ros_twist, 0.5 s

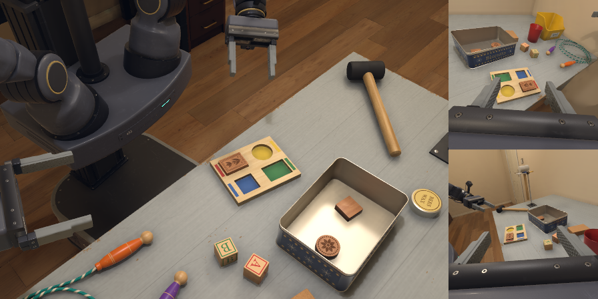R 415 -371 242, 48 87 -14, 87 -49 -8, 110. L 429 85 172, 54 -73 -41, -75 -64 15, 74. Camera 814 -539 762, -39 53 -76, 81 59 0

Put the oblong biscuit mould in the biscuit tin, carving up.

right_twist: {linear: {x: 0.000, y: -0.001, z: 0.000}, angular: {x: 0.00, y: 0.00, z: 0.00}}
right_gripper: {position: 0.110}
left_twist: {linear: {x: 0.012, y: -0.147, z: -0.030}, angular: {x: 0.37, y: 0.25, z: 0.31}}
left_gripper: {position: 0.074}
